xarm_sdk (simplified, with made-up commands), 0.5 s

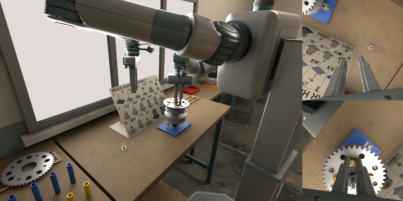R 356 77 183, -1 0 -100, 73 69 -1, 13. L 439 316 297, 0 0 -100, -70 72 0, 27. Base. Camera -228 752 579, 71 -58 -40, -63 -78 1
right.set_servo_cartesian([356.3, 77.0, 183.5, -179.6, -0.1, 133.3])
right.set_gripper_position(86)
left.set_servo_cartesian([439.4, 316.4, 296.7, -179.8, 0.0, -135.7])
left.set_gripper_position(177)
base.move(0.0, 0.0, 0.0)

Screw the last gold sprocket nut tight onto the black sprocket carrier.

right.set_servo_cartesian([355.9, 77.2, 183.9, -179.5, -0.1, 139.7])
right.set_gripper_position(186)
left.set_servo_cartesian([439.3, 316.3, 296.8, -179.8, 0.0, -135.7])
